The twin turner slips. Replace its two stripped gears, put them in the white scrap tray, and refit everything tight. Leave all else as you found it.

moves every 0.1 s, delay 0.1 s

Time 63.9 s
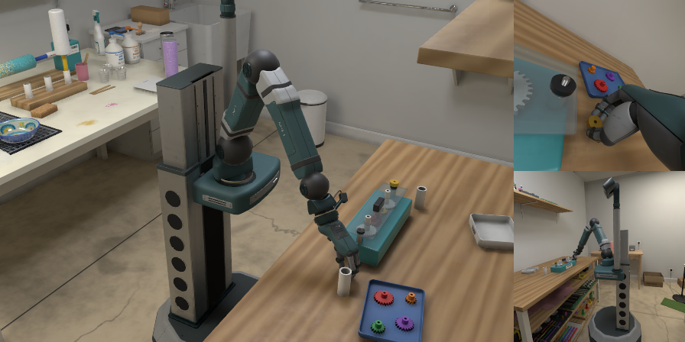C529 R563726529510599501544497410020t515530624i524566626m506565625e507612605

R500501500500500500500t501497500i500504500m500503500
Rt501495500i500506500m500505500
Rt500491500i500508500m500509500
Rt500493500i500505500m500506500
hold
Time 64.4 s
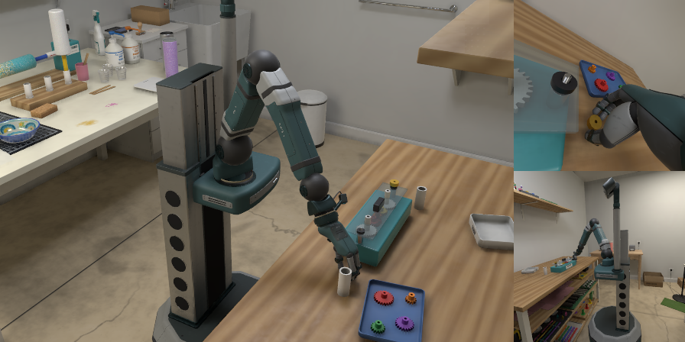C529 R563727529510599501544497410034t515523625i524573626m506572625e508613604

Rt500499500i499500500
hold
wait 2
R500493500
R500485500
R500472501
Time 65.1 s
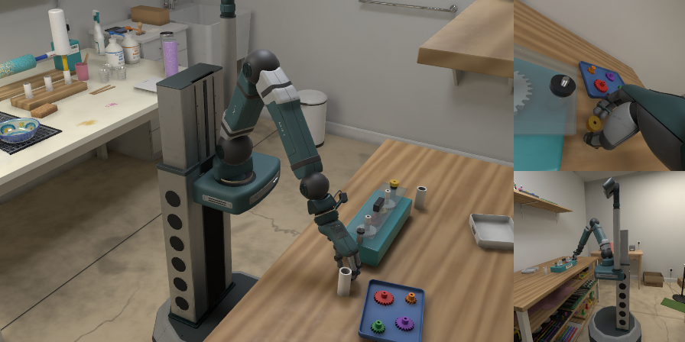C529 R563725529510599501544497410038t515520624i524574626m506574625e507612605

R502461503500499500500
R505451508500497500500
R509446515500496501500
R515449524500493501500
R520456534500490501500t500499500i500501500m500501500
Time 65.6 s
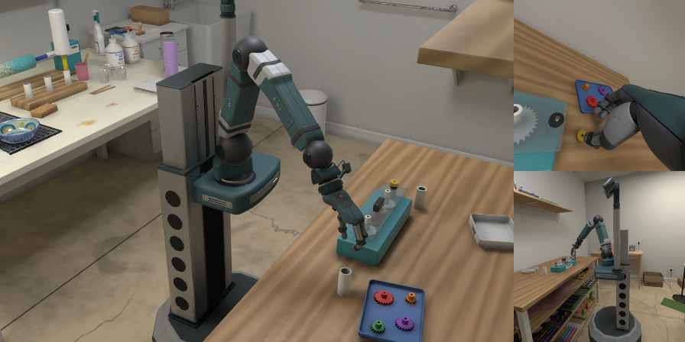C529 R566702534510600501548496413038t515520624i524574626m506574625e500607617

R526468542500487502500
R530479548500486502500
R533490551500485502500
R534498554500484502500
R534503555499483502500
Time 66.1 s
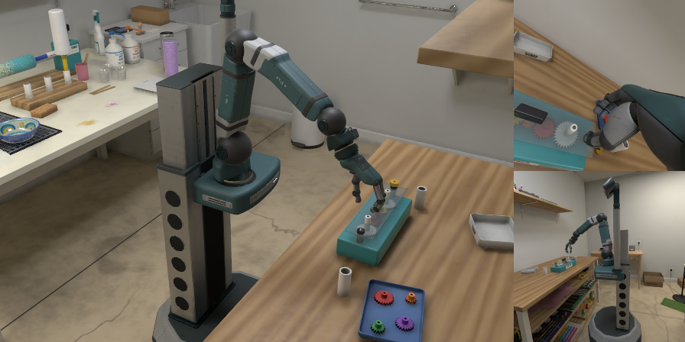C529 R579689556506600502568498427040t515520624i524575626m506575625e494604629

R534504556499483501500
R534505556499483501500
R535505556499483502500
R535505556500483502500
R534505556499483501500
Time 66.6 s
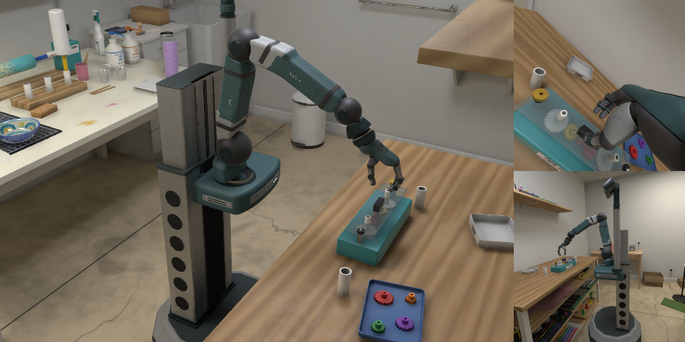C529 R596691583502600501587499452040t515520624i524575626m506575625e495604631

R530505552499485501500
R526504545500487501500
R519504533500491500500
R513503521500494500500
R506501511
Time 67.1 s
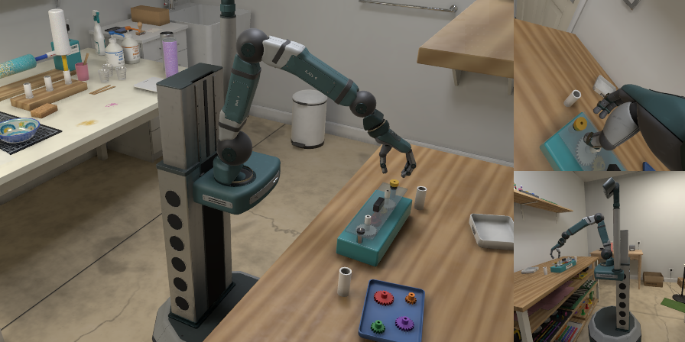C529 R609692604500600500596500472040t515520624i524575626m506575625e502605631

R503501505
hold
R500500501
hold
hold
R500501500501502499500
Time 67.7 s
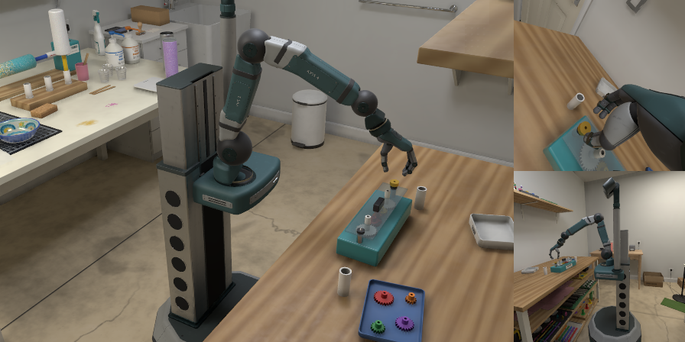C529 R610693606500600500596500474040t515520624i524575626m506575625e503605632

R500502499502504498500
R499503499504507497500
R499504498507511496500
R499505498509514495500
R499507497511516494500
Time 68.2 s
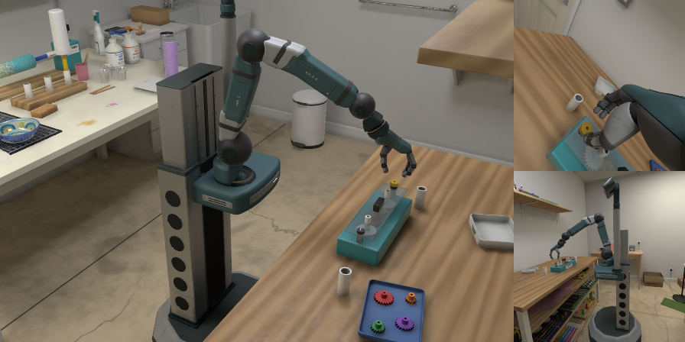C529 R610694606504600506593498464040t515520624i524575626m506575625e502605632

R498508497512518493500
R498507497512518493500
R498506498511516493500
R499507498510514494500
R499507498508510495500
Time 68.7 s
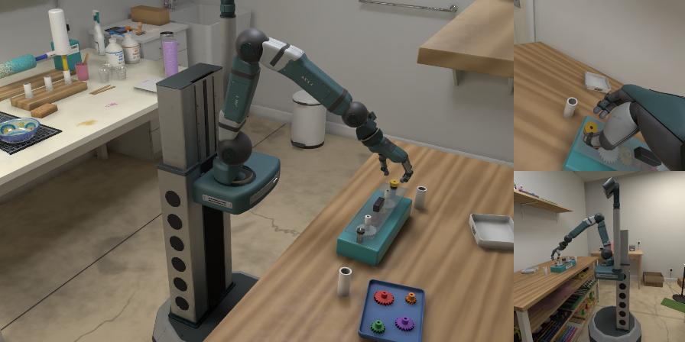C529 R610697606519596522579498439040t515520624i524575626m506575625e501605632

R499508499505507497500t500505500i500494500m500495500
R499510499
R500512499501501500500t500505500i500493500m500495500
R500508499t500505500i500493500m500495500
Rt500504500i500493500m500495500
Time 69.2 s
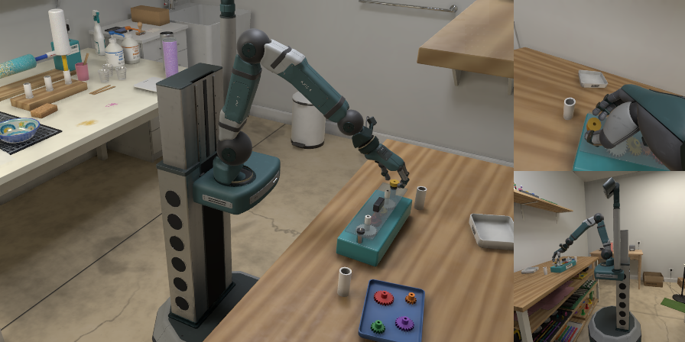C529 R610701605528592528570500429031t515524624i524570626m506571625e503605631

Rt500504500i500493500m500495500
Rt500505500i500498499m500495500
R500500500499498501500t499500500m500495500
R502499502492489506500t500505498i499494498m500498499
R504499503485479511500t501514496i499489497m500495497
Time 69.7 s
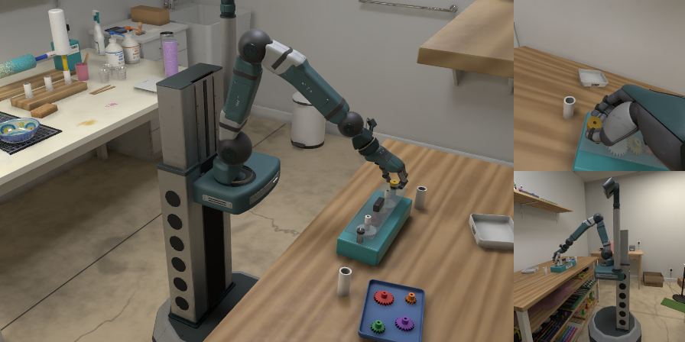C529 R610703605528592528571500429022t515527625i524565626m506564626e503605631

R504499503482473513500t501518495i498487497m500493497
R503499504481471511500
R502499504480470508500i498490497
R501500505479469506500
R500500505479470504500m500494497
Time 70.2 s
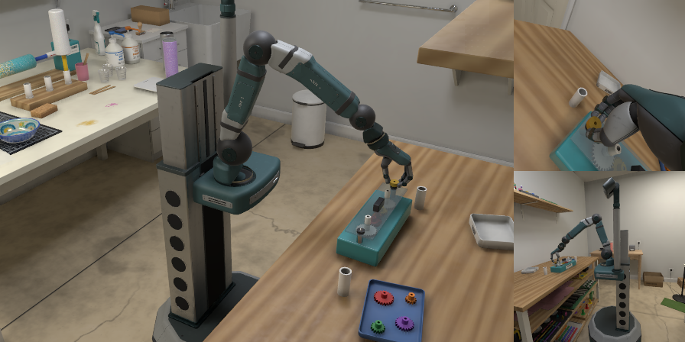C529 R610702606502600503595499469020t515528624i524562626m506563625e507606630

R499500505479470502500t502518494i498489497
R498501505478471499500
R498501504478474497500t501514496i499492498m500495498
R499501503486484498500t500505499i500497499m500498499
R500500501496496500500t500499500i500501500m500501500
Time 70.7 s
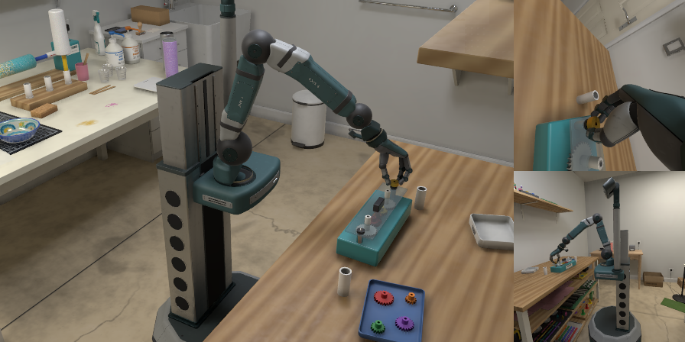C529 R610702606506595469599499517019t515528624i524563626m506564625e505606632

R501500499507508502500t500497500i499503500m500503500
R501499497515518503500t500495500i499505500m500505500
R501499496519523502500i499507500m500505500
R501499496519525501500t500498500i500505500
R500499496518525499500t500501500m500501500
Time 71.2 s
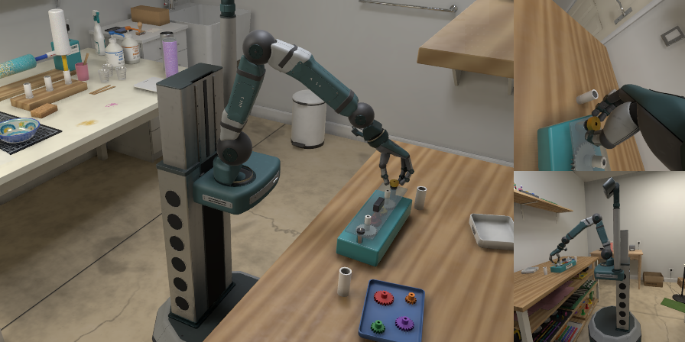C529 R610702606501597478600500505030t515523624i524567626m506568626e507606631

R500500494516524498500
R497500489510517498500i500499500
R495500485504509499500
R495500489
hold
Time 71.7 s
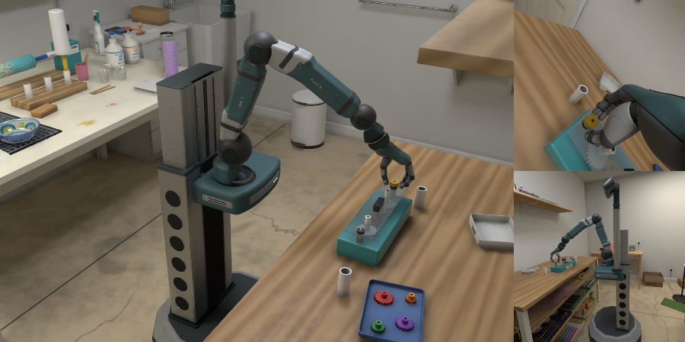C529 R609702603500600500596500471030t515524624i524570626m506570626e507606630

hold
hold
R494499502
R489499505500499500500
R494499509500498500500
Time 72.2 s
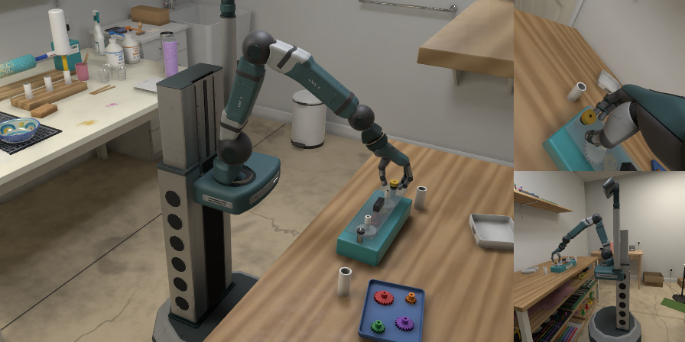C529 R608702602500600500595500470030t515524624i524570626m506570626e506606630

R503500511500497500500i500495499
R505501513500497500500i500491498
R503500513500497500500i500491498
R501500513500497501500i500492498
R500501513500497501500i499493498
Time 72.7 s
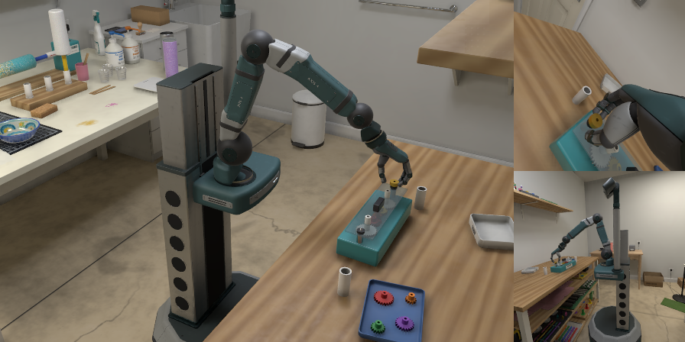C529 R608702607501600500597499474033t515524624i524571625m506573626e505606631

R498501513500497500500m501495498
R497501510i500501501m501493498
R501500505i500503501m500491497
R507500499i500504501m499490497
R513501493500501501500m499491497
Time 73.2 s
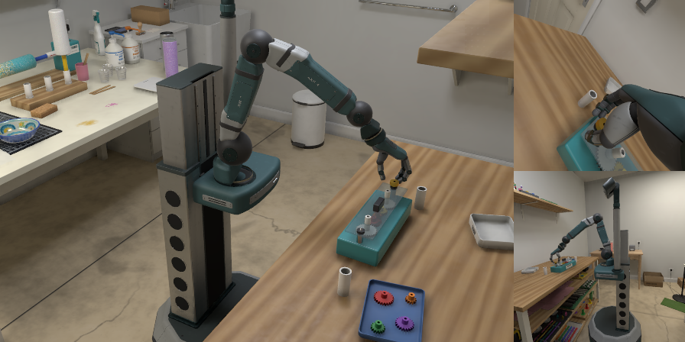C529 R609702611500600500597499477031t515524624i524568625m507572626e505606632

R515500488500502500500m499493498
R510500487500502500500m500499500
R502499489500502500500m500503502
R497500490500502500500m500505502
R496500489500502500500t496505499
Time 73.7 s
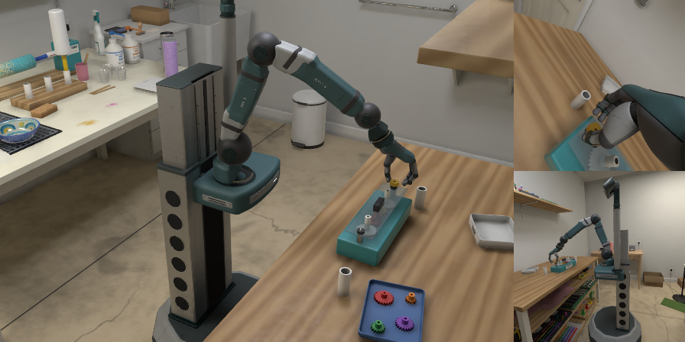C529 R613702606500600500597500474034t519519625i524570625m506567625e510607630

R499500488500502499500t495507498
R503500489500502499500t495508498
R505500491t496509498
R504500494500501500500t498510499
R493500499t501509499
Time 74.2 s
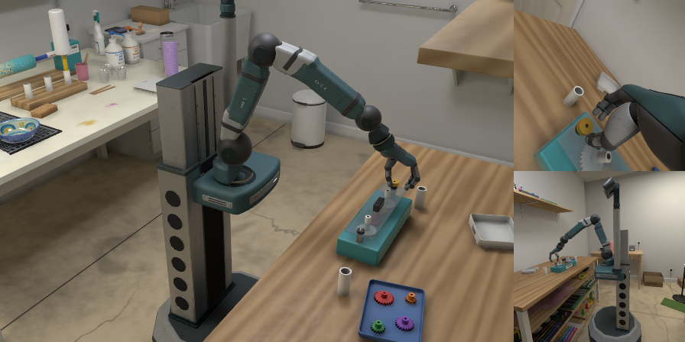C529 R613702601500600500596500471032t511522624i524570625m506569625e510607629

R481500503
R478499506t503503500
R485499507t503497501
R496501509500498501500t502495501
R503501511500497501500i500494500
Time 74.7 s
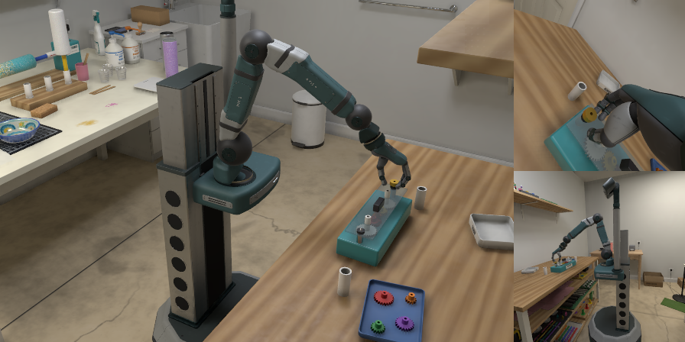C529 R606702603501600500596499470029t515528624i524575626m506569625e504606630

R505501513500497501500i500492499
R504500513500497500500i500490499
R501500513500497500500i500491499
R500501513500497500500i500492498m501497499
R498501513i500494499m501494499
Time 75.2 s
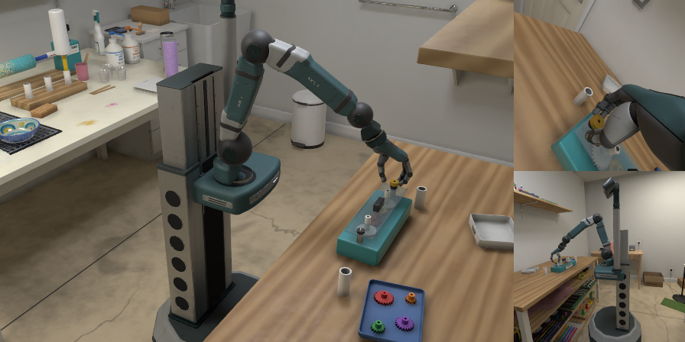C529 R608702608501600500597499475032t515525624i524568625m506575626e505606631

R497501510500498501500i500501500m501492498
R501501505500499501500i500504501m500491498
R507501499m500489497
R513500492500502500500i500503500m499490497
R516500488m499493498
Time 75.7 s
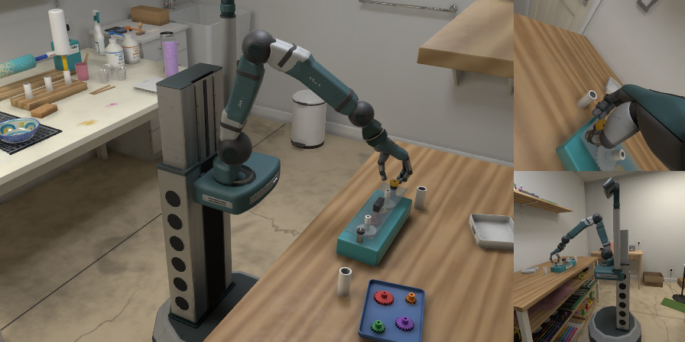C529 R609702611500600500597500478030t515525624i524568625m507571625e506606631

R511500487500502500500i500501500
R503500489500502500500m500503501
R497500490500503500500m500505502
R496500489t496506499
R499500489500502500500t495507499
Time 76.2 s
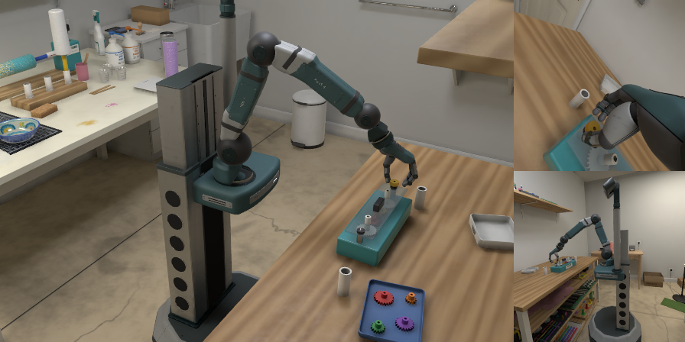C529 R612702605500600500596500473035t518519625i524570625m506568625e510607630

R503500489500502500500t495508499m500501500
R506500491t496509499
R504500494t498510499
R493500498500501499500t501509499
R484500502t503507499
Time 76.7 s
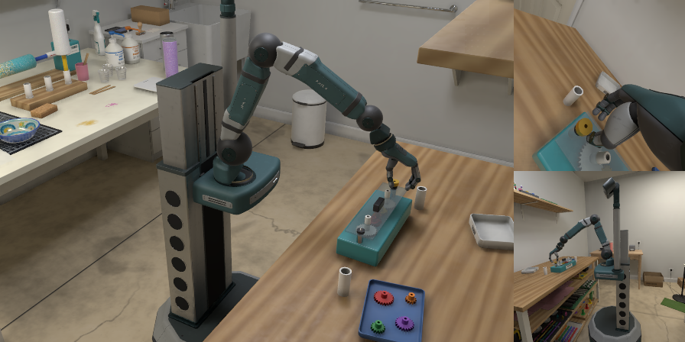C529 R613702601499600500596500471029t511525624i524570625m506569625e511607629

R485499502t503503499
Rt502497500
Rt502495501
Rt501495501
R499500501
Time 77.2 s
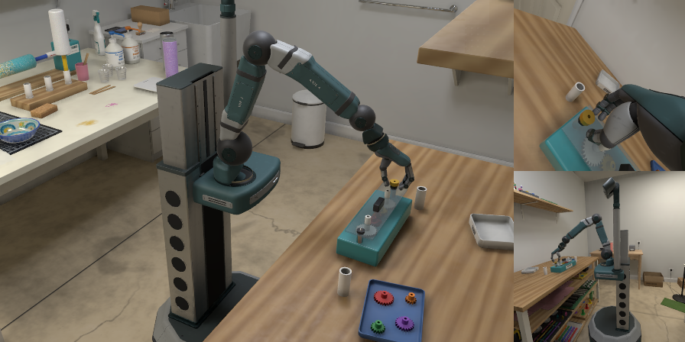C529 R609702601500600500595500470028t515526624i524570625m506569625e507606630

R495500504
R491500507500499500500
R496499509500498500500
R503500512500497500500
R505501513500497501500i500492499
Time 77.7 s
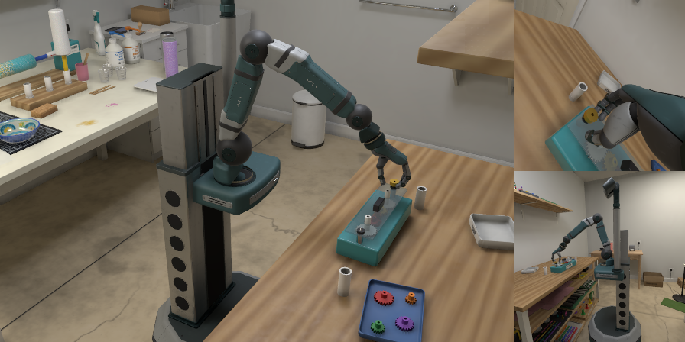C529 R607702604500600500596499471033t515525624i524576626m506569625e505606631

R503500513500497501500i500492499
R501500512500497500500i500492499
R500500513500497500500i499494499
R498500513m501495499
R497501510500498500500i500502500m500493498
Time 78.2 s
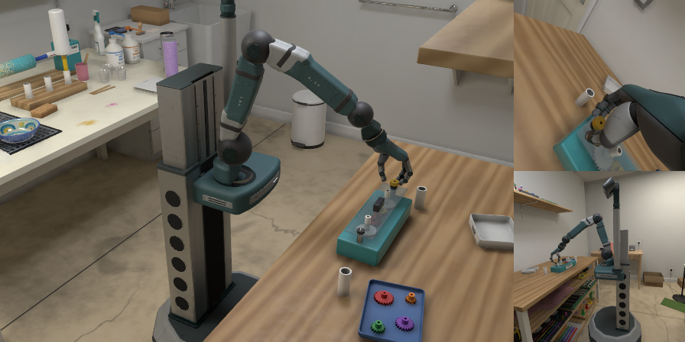C529 R609702609500600500597500476031t515524624i524566625m506575626e505606631

R501501505500499500500m500492498
R507500499i500503501m500491498
R514500492500501501500m500491498
R516500487500502500500i500501500
R510500488500503500500m499500500
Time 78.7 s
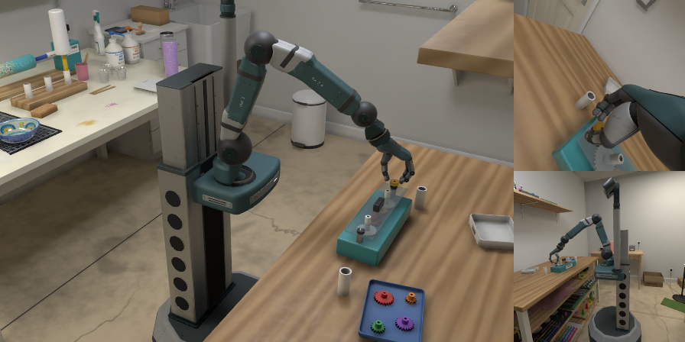C529 R612702609500600500597500477028t515524624i524569626m507566624e508606631

R502500490m500503501
R497500490500502500500m500504501
R496500489500502500500t496506499
R499500488500502499500t494508499
R504500488500502499500
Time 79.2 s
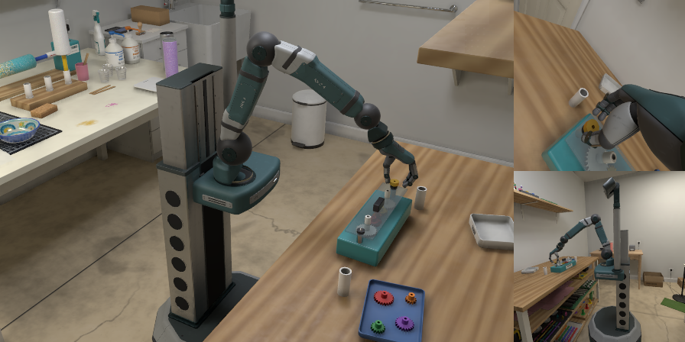C529 R612702604500600500596501472035t518519625i524569625m507569625e509607630

R506500490t495510498
R504500494500501500500t499511498
R492500499t501510498
R480500503t503507499
R479499506t503503500
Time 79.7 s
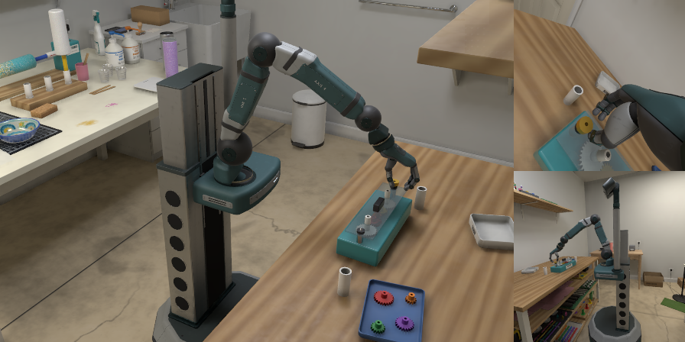C529 R611702601500600500595500470026t512529623i524569625m507569625e510607629

R486499507500499500500t503497501
R496500509500498500500t502495501
R503501512500497501500t501494501
R505501513500497501500i500493499
R504501512500497500500i500491499
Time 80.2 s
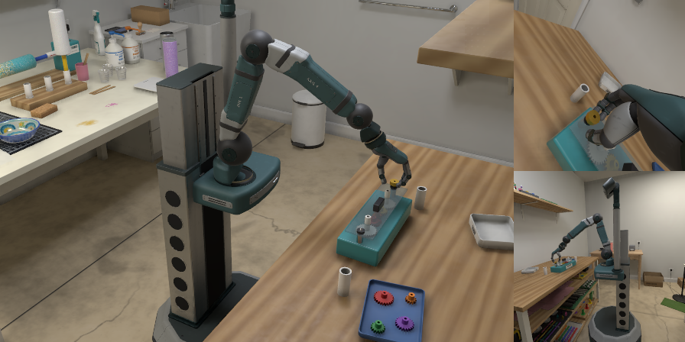C529 R608702605500600500596500473031t515525624i524575626m506569625e505606631

R501500513500497500500
R500500513i499494499
R498501513500498501500m500495499
R497501510500498500500i500501500m500493498
R501501505i500503501m500492498
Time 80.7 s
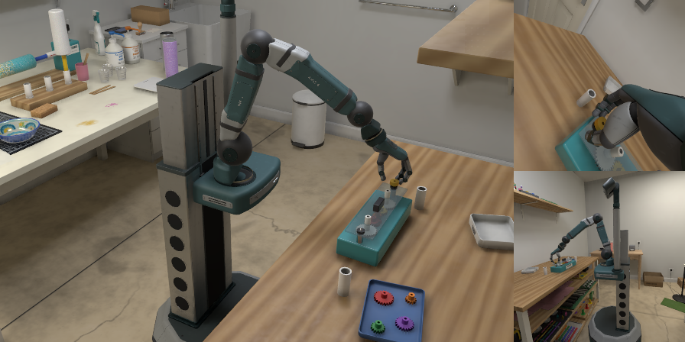C529 R608702610500600500597500477031t515524624i523566625m507575626e505606631

R507500499m500491498
R514500492501501501500i500502500m500491498
R516500487500502500500i500501500
R510500487500502500500m499500500
R502500490500502500500m500503501
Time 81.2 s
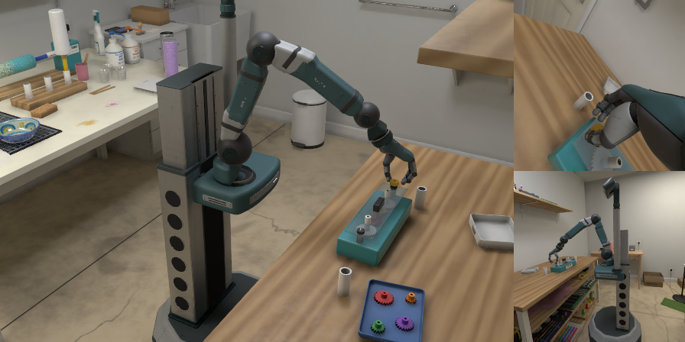C529 R613702608500600500597500476031t516521625i524569625m507565624e509607630

R497500490500503500500t497504499m500504501
R497500489t496506499
R500500488500502500500t495508499
R504500489500502500500t495509499
R505500491t496510499
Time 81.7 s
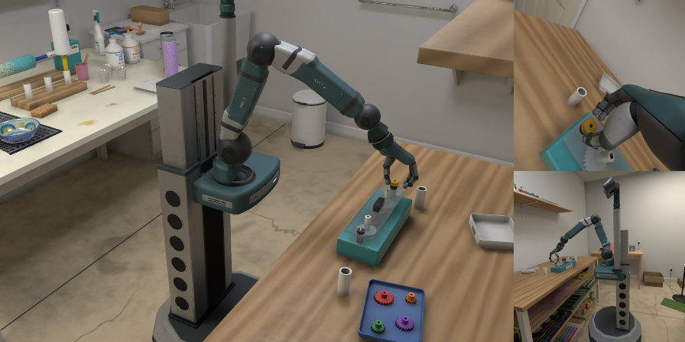C529 R612702603499600500596501472036t515518625i524569625m507569625e510607629

R504500494t499511499
R493500499500501499500t502510499
R484500502t504507499
R485499502
Rt503498500
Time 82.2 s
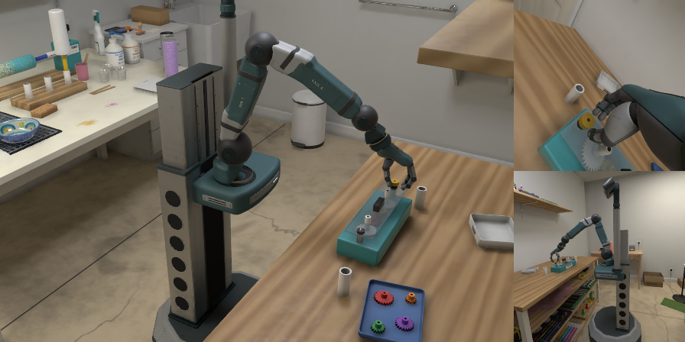C529 R609702602500600500595500470024t513530624i524569625m507569625e508607629

Rt501495501
Rt501494501
R499500500
R494500503
R490499507500499500500t500499500
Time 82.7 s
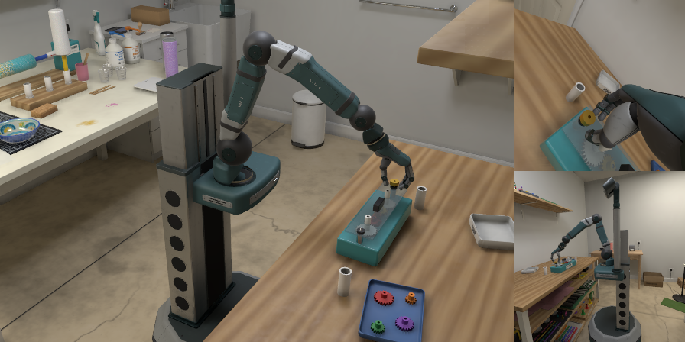C529 R609702602500600500595500470029t515525624i524569625m507569625e507606630

R495498510500498500500
R503500512500497500500
R505500513500497500500i500492499
R503500513500497500500i500492499
R501500512500497501500i500492499
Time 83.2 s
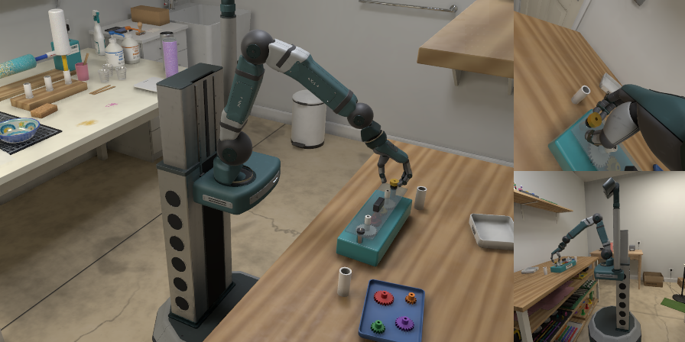C529 R608702606501600500596499473033t515524624i524573626m506572626e505606631

R500501513500497501500
R498501513i500496499m500495499
R497500510500498500500i500501500m500493498
R501500504500499500500i500503500m500491498
R507501499m500490497
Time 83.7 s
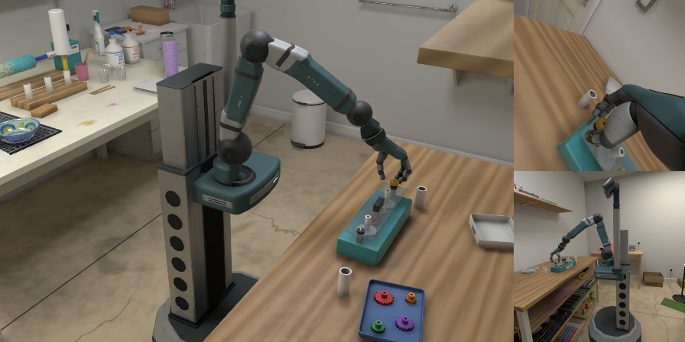C529 R608702611500600500597500477031t515524624i524566625m507575627e504606632

R514501493500501500500i500502500m500491497
R516500488500502500500m499494498
R510499487500503500500m499500500
R502499489m500503501
R497500490500502500500m500504501
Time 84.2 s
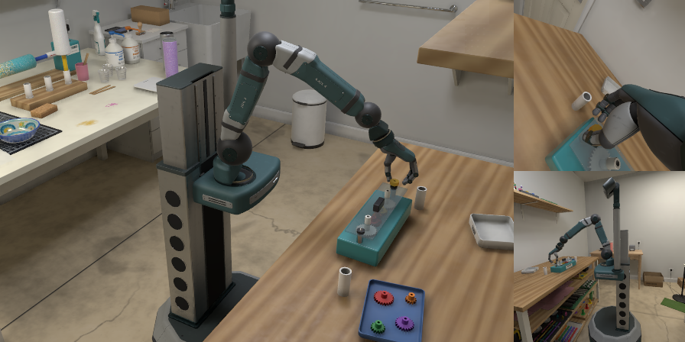C529 R614702607500600500597500475032t519520625i524569625m506566624e510607630

R496500489500502500500t495506499m500503501
R499500488500502500500t494507499m500502501
R503500488500502500500t494509499
R506500491t496510498
R504500495500501499500t498510498
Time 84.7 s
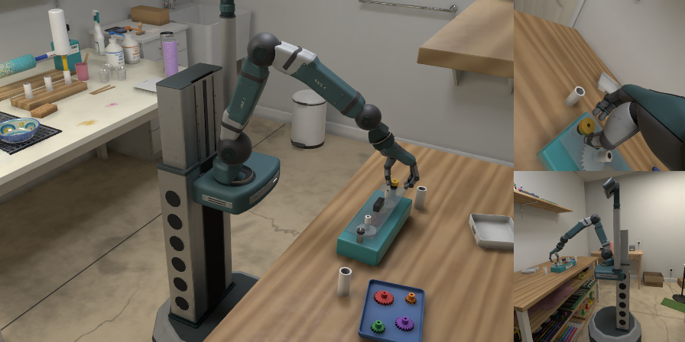C529 R613702602499600500596501471034t513520625i524569625m506569625e510607629

R492500499t501509498
R481499502t503508499
R479499505t503504500
R486500507500499500500t503497501
R497500509500498501500t502495501
